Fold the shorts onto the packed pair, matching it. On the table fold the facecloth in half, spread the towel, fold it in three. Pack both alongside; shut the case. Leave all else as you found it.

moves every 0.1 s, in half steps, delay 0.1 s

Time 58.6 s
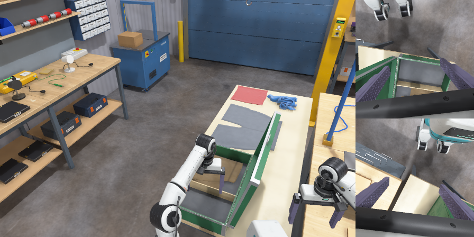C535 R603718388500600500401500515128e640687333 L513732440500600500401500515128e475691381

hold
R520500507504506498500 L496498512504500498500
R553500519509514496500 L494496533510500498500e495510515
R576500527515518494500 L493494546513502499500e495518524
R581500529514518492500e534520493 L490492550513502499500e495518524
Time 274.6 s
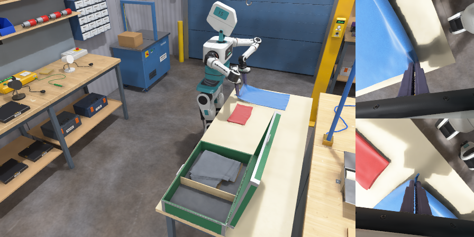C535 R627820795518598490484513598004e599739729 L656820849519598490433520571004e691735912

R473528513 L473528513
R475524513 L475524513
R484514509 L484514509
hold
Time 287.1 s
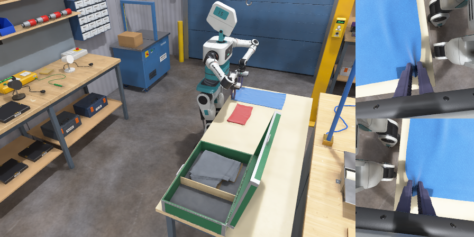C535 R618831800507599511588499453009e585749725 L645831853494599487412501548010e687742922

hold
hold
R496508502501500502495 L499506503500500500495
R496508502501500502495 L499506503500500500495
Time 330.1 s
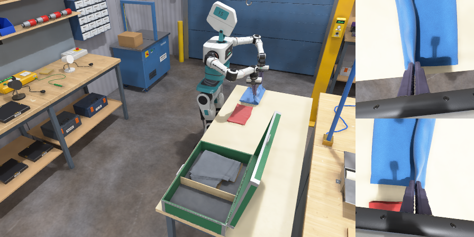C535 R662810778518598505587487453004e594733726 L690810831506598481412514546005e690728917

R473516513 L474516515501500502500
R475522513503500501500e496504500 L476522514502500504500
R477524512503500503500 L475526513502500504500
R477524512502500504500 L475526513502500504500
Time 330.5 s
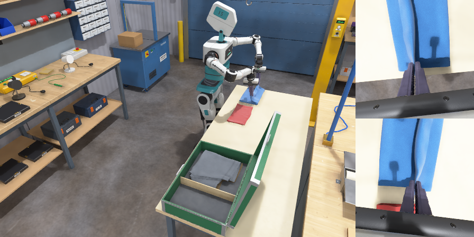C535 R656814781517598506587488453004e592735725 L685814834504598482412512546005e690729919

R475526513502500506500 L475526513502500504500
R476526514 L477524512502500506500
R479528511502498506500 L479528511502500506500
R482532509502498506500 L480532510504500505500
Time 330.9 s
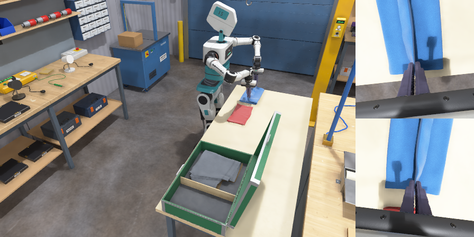C535 R651820784514599508588491453004e591737725 L679820837500599484412508547004e689732919

R484534509505500507500 L482532509504500505500
R484530509505500507500 L486530508503500507500
R489518505 L492518506
R496506502 L496508502
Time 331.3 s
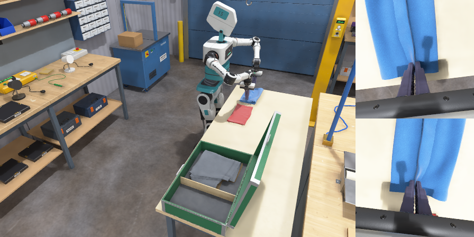C535 R647827786509599511588497453004e591741725 L676826839496599486412503547004e689735919

hold
L500500500
hold
R498498501502502504500 L500496500501500502500
R499496503502502504512 L500496500502502504511
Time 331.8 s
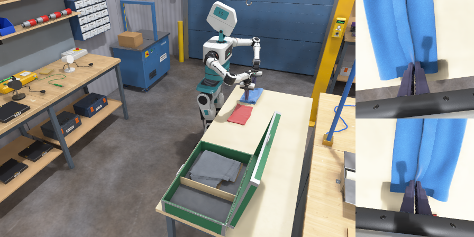C535 R647827786510599510588496453004e591741725 L676826839496599486412503547004e689736919

R495496504502500504500 L495496504503502503500
R490498506502500506522 L490498506503500503521
R486500508 L486500508
R486500508501500502528 L486502508501500502525
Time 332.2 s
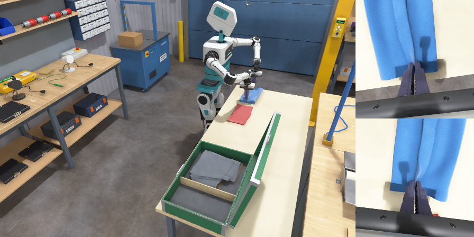C535 R646826786507599512588500452004e592741725 L675826840494599488412501548007e689735919

R483500507 L484500509
R482500508500500500504 L482500509500500500504
R480500510 L480500510
R481500512 L480500510
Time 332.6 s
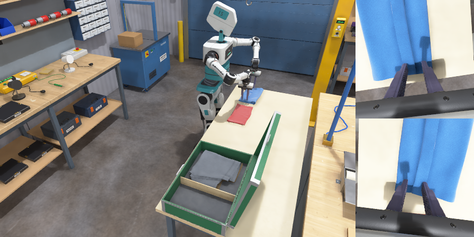C535 R643826788506599512588500452036e590741725 L671826842494599488412500548036e689736920

R482500509 L482500509e500494504
R482500509500500500504 L482500509501500502504
R482500509 L482500509
R482500509 L480500510
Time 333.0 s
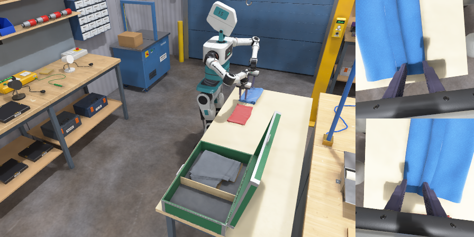C535 R638826790506599512588500452040e589742725 L667826844494599488412500548040e689735921

R482500509 L482500509
R482500509 L484500509
R484498509 L484498509
R486492508 L484492509
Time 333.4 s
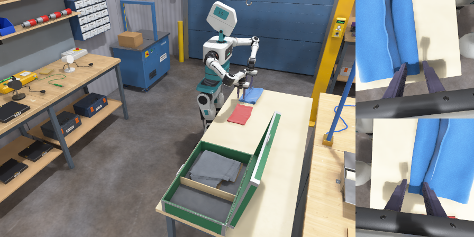C535 R635826793506599512588500452040e589742724 L663826846493599488412500548040e688735922

R488480507 L487480505
R491468504 L493468503
R502462499e502472495 L500462500
R509460496 L508460494
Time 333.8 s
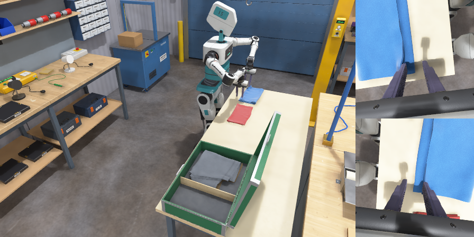C535 R632823794506599512588500452040e588741724 L661823847493599488412500548040e688734924

R513460495 L512460493500500500500
R512464493 L512462493
R508478494 L507478497
R504492498
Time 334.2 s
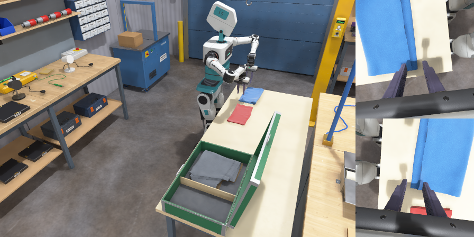C535 R634813793506599512588500452040e588735723 L663813846493599488412500547040e688730925

hold
hold
hold
hold
R513518490498498496516 L514516492498500496516
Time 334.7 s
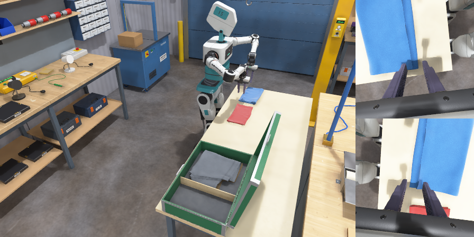C535 R635812793506599512588500452040e589735723 L663812846493599488412500547040e688729925

R527534480497498493500 L529534486497500493500
R532542478497500493500 L534542484494500492500
R530540479497500493500 L533540484494500492500e502510495
R519534488 L522536491
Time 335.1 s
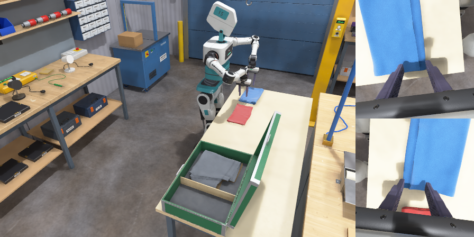C535 R640819789510599510588495453056e588738723 L669819843498599485412505547056e688732924

R507532495498500496500 L509530496
R502532499 L502530499
R502528499 L500528500
R500516500 L500516500
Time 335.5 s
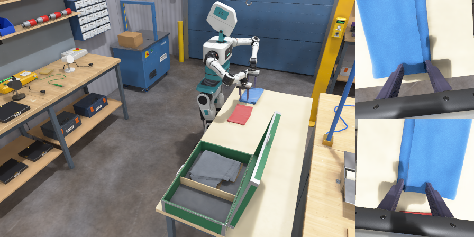C535 R642826788513599509588493453056e588741724 L671826842500599485412507547056e689735922

L500506500
hold
R500500500
hold
R500504500 L500502500
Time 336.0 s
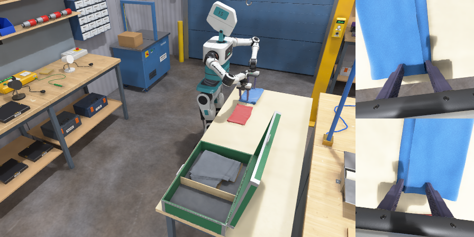C535 R642828788513599509588493453056e588742724 L671828842500599485412507547056e688736921

R501506502 L500504500
R501508502 L499506498
R502508499 L499506498
R502508499 L500506500
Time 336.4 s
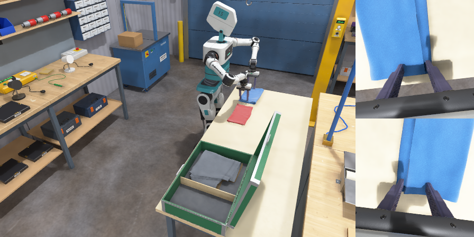C535 R642829788513599509588493453056e589743725 L671829842500599485412507547056e688736921

R500508500 L500506500
R501510502 L500508500
hold
L499506498
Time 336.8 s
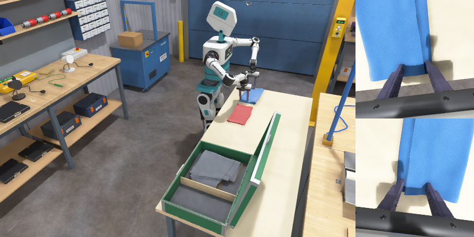C535 R642830788513599509588493453056e589744725 L671829842500599485412507547056e688737921

R500506500
hold
L500506500
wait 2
R500508500500500500492 L500506500500500500492
hold
R500506500
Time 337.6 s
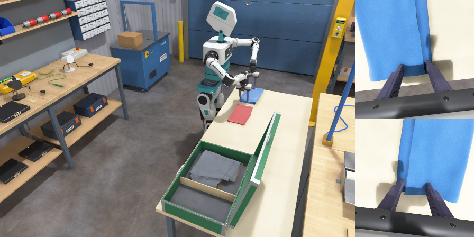C535 R642830788513599509588493453056e589744725 L671830842500599485412507547056e689737921

hold
hold
L500506500
R500508500503500501496 L500506500501500502496
